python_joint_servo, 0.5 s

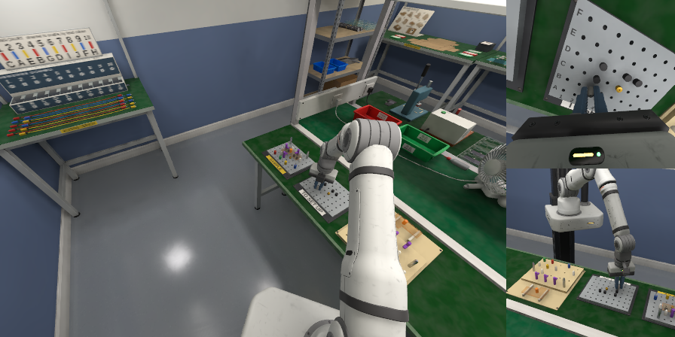R joints -7 59 80 0 41 17, 686 75 786, -1 0 -100, -19 -98 0, 11. Torso joints 518. Base. Camera 1 175 1551, 66 22 -72, 31 -95 0
arm.servo_j([-0.118, 1.024, 1.404, 0.002, 0.722, 0.305])
arm.gripper.move(0.011)
torso.move(0.518)
base.move(0.000, 0.000, 0.000)

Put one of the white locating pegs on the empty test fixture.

arm.servo_j([-0.118, 1.029, 1.401, 0.002, 0.721, 0.305])
arm.gripper.move(0.026)
